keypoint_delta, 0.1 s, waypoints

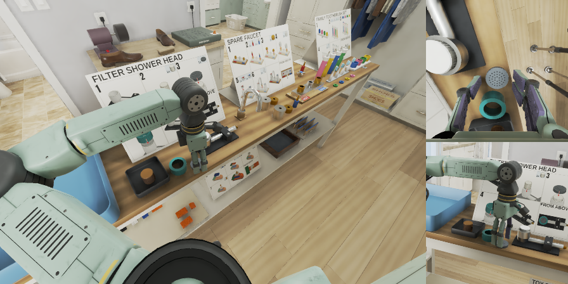R -54 469 358, 0 100 0, 35 0 -94, 63. Camera 1339, 0 73 68, 100 0 0

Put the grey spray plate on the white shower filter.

R498508500500500500500500500
